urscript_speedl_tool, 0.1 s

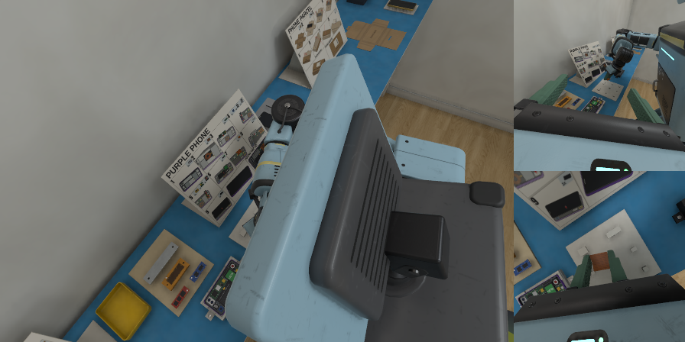R -81 808 274, -27 90 34, 79 0 62, 30. L -186 571 -138, 8 16 98, 98 16 -11, 110. Base. Camera 1760, -9 87 49, 100 10 0

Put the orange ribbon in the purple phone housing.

speedl(in_tool([-0.066, -0.232, -0.008, 0.22, 0.07, -0.42]), a=5) # right
rq_move(191) # right
speedl(in_tool([0.000, 0.000, 0.000, 0.00, 0.00, 0.00]), a=5) # left
rq_move(0) # left
set_base([0.000, 0.000, 0.00])
